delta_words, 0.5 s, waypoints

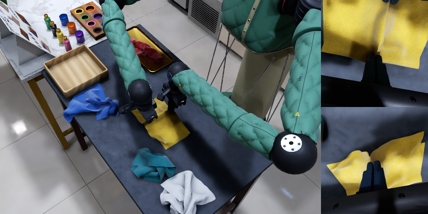R -47 1044 685, 12 99 8, -52 0 85, 2. L 47 1043 742, -11 99 -8, -52 1 85, 2. Base. Camera 1104, 0 81 58, 100 0 0

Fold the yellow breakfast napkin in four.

R left 1 up 49 away 1 tipaway 0 open 2 L up 49 tipaway 0 open 1 B500500500
